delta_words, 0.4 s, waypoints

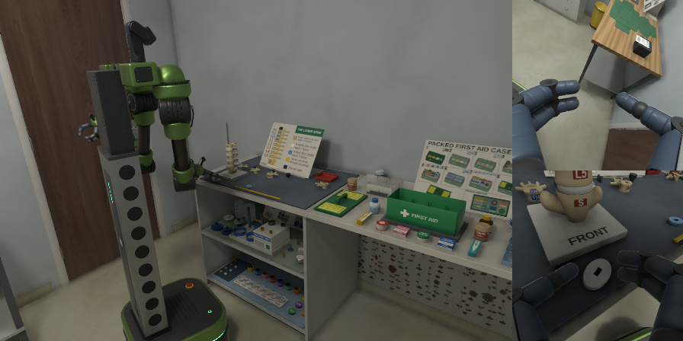R -274 675 1929, 86 47 20, 32 -20 -93, 44, tips 0 -31 130, 12 30 130, -12 30 130. L -974 378 1841, -53 59 -61, -84 -28 47, 42, tips 0 30 130, 12 -28 130, -12 -29 131. Base. Camera 1507, -2 32 95, 100 6 0

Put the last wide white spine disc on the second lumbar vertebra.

R right 8 down 14 away 1 tipaway 0 close 1t500500500i500501501m500501501 L right 0 tipaway 0 open 1t500500500i500500500m500500500 B500500499
